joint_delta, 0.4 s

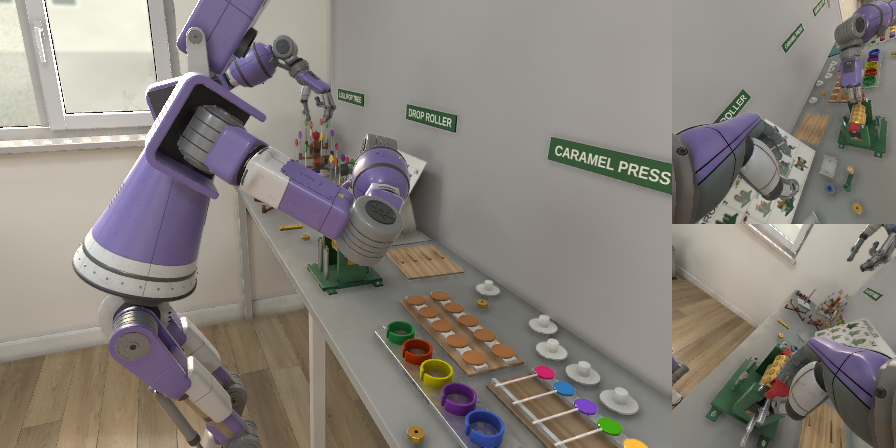R joints 76 35 -59 114 81 -74 -22, 399 -2 185, 0 0 -100, 1 100 0, 20, tips 15 29 124, 23 65 125, 6 65 125, -10 42 56. L joints 125 85 -76 106 109 -80 -16, 423 348 393, 0 1 -100, -76 65 0, 38, tips 15 -21 124, 24 -73 125, 6 -73 125, -10 -40 66. Torso joints 471. Base. Camera -46 -1039 592, 34 87 -35, 93 -36 1

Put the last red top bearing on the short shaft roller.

R497502500501499503497485t501513496i499493498m500495498r500500500 L500500500500500500500500t500500500i500500500m500500500r500500499
